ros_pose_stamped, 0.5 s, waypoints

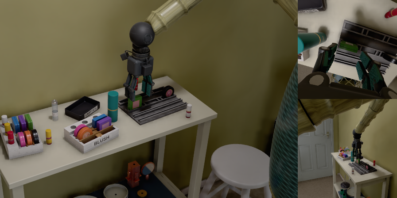R 730 -101 92, 0 0 -100, -38 -93 0, 63. Base. Camera -5 1143 953, 41 -75 -52, -85 -52 6
pose: {position: {x: 0.7295, y: -0.1007, z: 0.0921}, orientation: {x: -0.981, y: 0.192, z: -0.001, w: 0.001}}
gripper: {position: 0.0632}
base: {forward: 0.0000, left: 0.0000, turn_left: 0.000}

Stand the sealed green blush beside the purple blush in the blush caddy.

pose: {position: {x: 0.7313, y: -0.1005, z: 0.0591}, orientation: {x: -0.981, y: 0.192, z: -0.001, w: 0.001}}
base: {forward: 0.0001, left: 0.0000, turn_left: 0.000}
